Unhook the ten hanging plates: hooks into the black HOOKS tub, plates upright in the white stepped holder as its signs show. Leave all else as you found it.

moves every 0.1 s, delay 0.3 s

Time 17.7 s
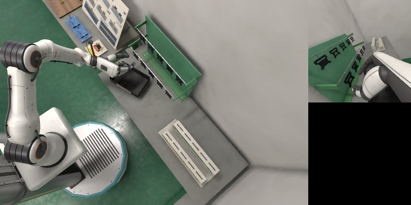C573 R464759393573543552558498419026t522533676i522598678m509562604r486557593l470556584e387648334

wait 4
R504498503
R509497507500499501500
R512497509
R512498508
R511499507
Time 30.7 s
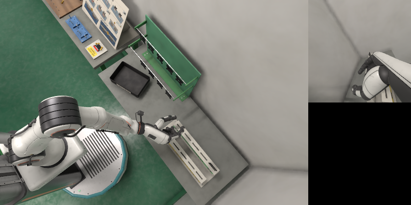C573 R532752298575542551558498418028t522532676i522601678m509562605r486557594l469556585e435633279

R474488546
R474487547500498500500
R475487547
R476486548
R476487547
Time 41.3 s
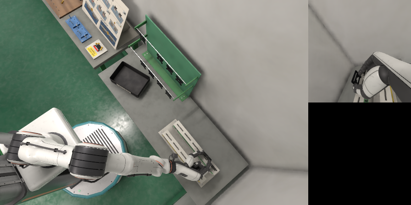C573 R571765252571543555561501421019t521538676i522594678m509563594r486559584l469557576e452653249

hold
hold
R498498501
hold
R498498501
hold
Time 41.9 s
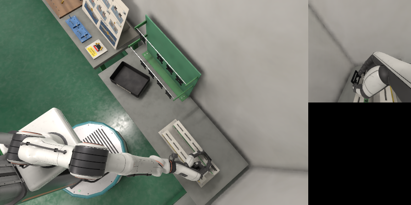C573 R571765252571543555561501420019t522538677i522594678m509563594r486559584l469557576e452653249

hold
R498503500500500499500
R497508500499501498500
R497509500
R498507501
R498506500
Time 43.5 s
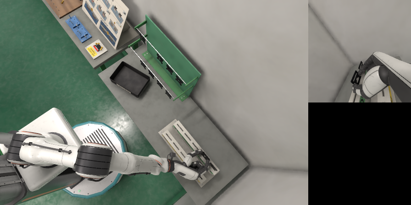C573 R570771252573543554560499420023t522536677i522596678m509563594r486559584l469557576e454658249

Rr500500503l500500504
Rm500500503r500500503l500500503
Rm500500503r500500503
Rr499500503
hold
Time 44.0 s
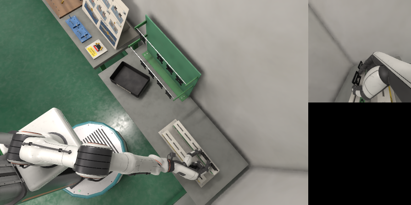C573 R570771252573543554560499420028t522532677i522601678m509562602r486558589l470556583e454658249

R498499499r500499502
R491498494
R483497490
R479495493t499500500
R478494502
R478491518
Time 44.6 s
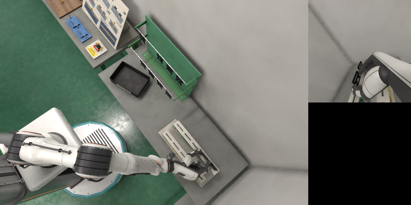C573 R569771251573543554560499420028t522532677i522601678m509561605r486557593l469556585e454657248

R477487533
R476485542
R474484545
R473484545500500499500
R473484546
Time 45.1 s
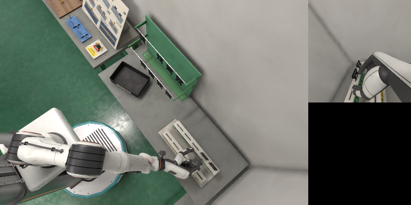C573 R557767256573543554560499420028t521532677i522601678m509561605r486557594l470556585e450649251

R474484546500499500500
R474484546500499500500
R474484546
R473484547
R473484546500499500500
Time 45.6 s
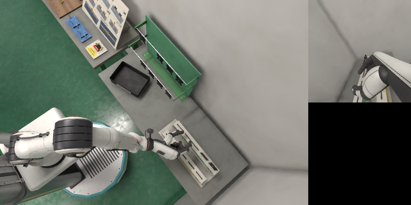C573 R543759280573543553559499419028t521532677i522601678m509561605r486557594l470556585e442639268

R473484546
R475484546
R476484547500500500500
R476484547
R477484547
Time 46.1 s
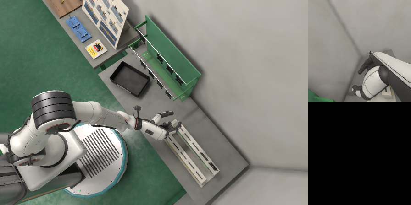C573 R528750304573544552559498419028t521532677i522601678m509561605r486557594l470556585e430630283

R478484547
R479484548
R480484548
R481484549
R482485549
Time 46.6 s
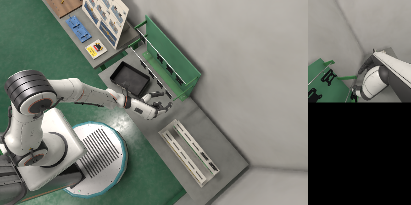C573 R515742329574544552558498419028t521532677i522601678m509561605r486557594l470556585e415625295

R483485549
R484486548500499499500
R486487544
R490489533
R493491523
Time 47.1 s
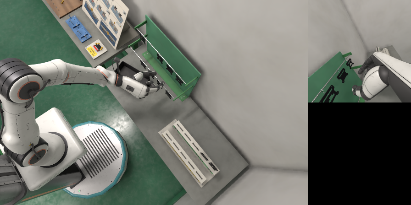C573 R505734355574544552558498419028t521532677i522601678m509561605r486557594l470556585e405624303

R496496510
hold
R500499498
hold
hold
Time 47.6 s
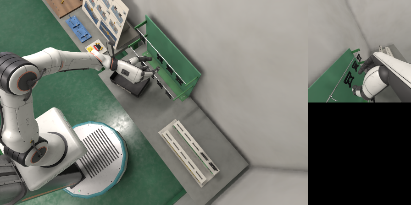C573 R499729372574544552558498419028t521532677i522601678m509561605r486557594l470556585e401626308

hold
hold
hold
hold
R501499497
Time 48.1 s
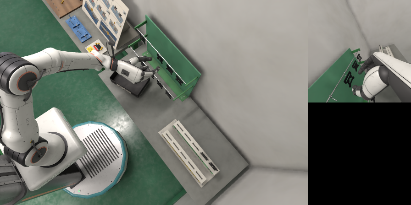C573 R499729372573543552559498419028t521532677i522601678m509561605r486557594l470556585e401626308

hold
hold
hold
hold
hold
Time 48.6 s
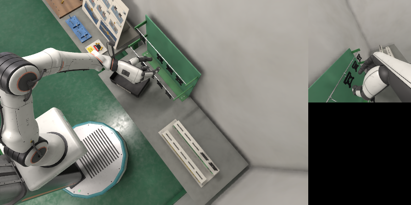C573 R500729371573543552559498419028t521532677i522601678m509561605r486557594l470556585e401626308

hold
hold
hold
hold
R504498504
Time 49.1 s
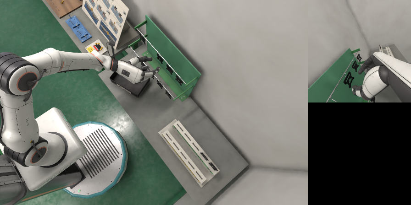C573 R500729371573543552559498419028t521532677i522601678m509561605r486557594l470556585e401626307

R508498508500499501500
R511498510
R512498509
R511498508
R509499506
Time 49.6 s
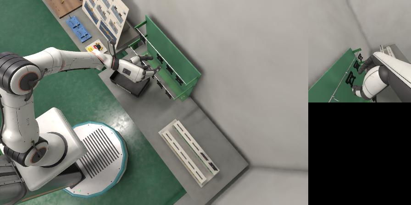C573 R501729373573544552559498419028t521532677i522601678m509561605r486557594l470556585e402627308

R505499503
hold
hold
Rt500503500i499496500
Rt500505500i499494500
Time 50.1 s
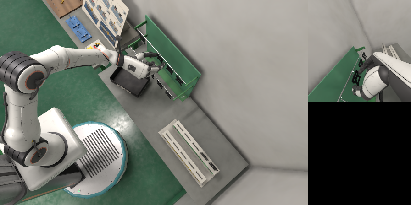C573 R507729378573544553559498419028t521532677i522601678m509561605r486557594l470556585e404629310

Rt500505500i499493500
Rt500505500i500493500
Rt500504500i500492500
Rt500501500i500497499
Rt500503499i500494498m500500499r500500499l501500499
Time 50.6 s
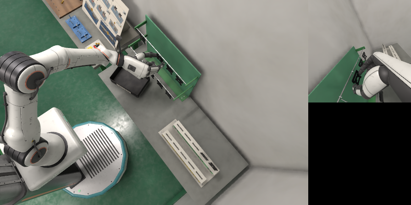C573 R507729378573544553559498420021t521536677i521597679m509561605r486557594l470556585e404629310

Rt501506498i501494498m500500496r500500496l501500496
Ri501494499
Rm500500495r500500496l501500496
Rm500500495r500500496l500501496
Rr500500496
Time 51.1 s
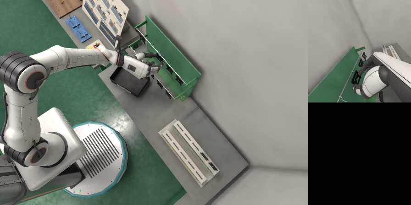C573 R507729378573544553559498420019t521537677i521592678m509562604r486557592l470556583e404629310

Rm500500496r500501497l500501497
hold
Rm500501497r499502498
R500498499498500503500
R500497499496500507500
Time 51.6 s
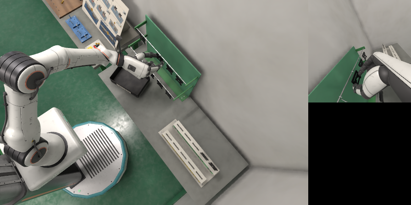C573 R507729378573544553559498420018t522538676i522592678m509562597r486557586l470557577e404629310

R500496499495500508500
R500496499494500508500
R500497498494500508500
R500495498494500508500
R499496498494500508500
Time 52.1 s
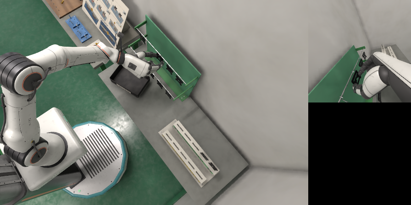C573 R507729378569552550560499420019t522538676i522592678m509563594r486559584l469557576e404627308

R499497498494500508500
R500496498494500508500
R499495498494500508500
R498496497494500508500
R498496497495500507500
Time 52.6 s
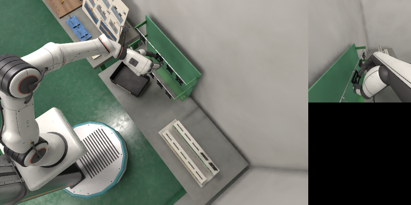C573 R506728377560568543560498420019t522538676i522592678m509563594r486559584l469557576e403625305

R497495497495500507500
R496494496495500506500
R496493495
R496493496
R496491496
